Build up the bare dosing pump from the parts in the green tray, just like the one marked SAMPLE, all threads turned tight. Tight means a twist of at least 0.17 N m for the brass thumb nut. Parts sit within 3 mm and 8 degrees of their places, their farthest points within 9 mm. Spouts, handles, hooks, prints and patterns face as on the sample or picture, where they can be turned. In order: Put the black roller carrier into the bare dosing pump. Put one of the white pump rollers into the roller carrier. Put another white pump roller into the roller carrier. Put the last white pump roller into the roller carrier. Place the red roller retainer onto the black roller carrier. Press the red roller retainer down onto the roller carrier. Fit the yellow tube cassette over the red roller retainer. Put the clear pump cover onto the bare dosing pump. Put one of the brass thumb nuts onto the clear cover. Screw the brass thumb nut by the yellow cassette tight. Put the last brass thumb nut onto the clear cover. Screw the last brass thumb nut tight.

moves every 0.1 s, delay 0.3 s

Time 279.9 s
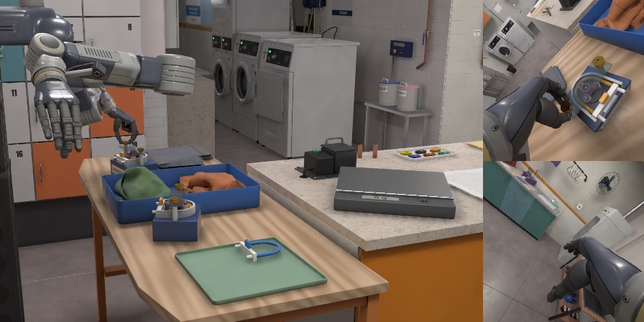C515 R422573530510594467541466415096t515488623i521606624m504606625r487607622l472604602e463549609 L388645857500600500400500490019t516471624i524437625m506437624r490458556l478458551e369599783

L501499498
hold
hold
L501499498500499500500t499492498i499503499m500502499
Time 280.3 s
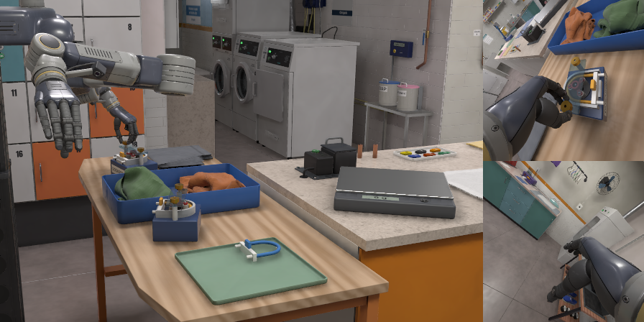C515 R422573530510594467541466415096t515488623i521606624m504606625r487607622l472604602e463549609 L388645857500600500406500534019t516471624i524436625m506437624r490458556l478458551e365584795

L501499498500497500500t500499500i500501500m500501500
L501499498500492500500t500501500i500499500m500499500
L501499498500486500500t501502500i500497500m500497500
L501500498500474500500t501503500i500496500m500496500
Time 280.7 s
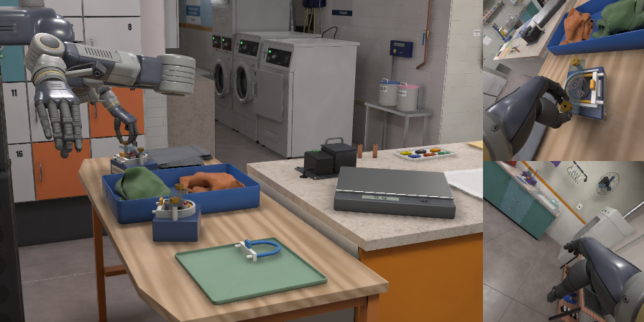C515 R422573530510594467541466415096t515488623i521606624m504606625r487607622l472604602e463549609 L388645857500600500406500533020t516471624i524436625m506436624r490458556l478458551e365584795

L500500499500462500500t501503500i500496500
L499500499500454500500m500498500
L499500499500450500500e520535457
L499499499500448500500i500499500m500499500r500502503l500501503
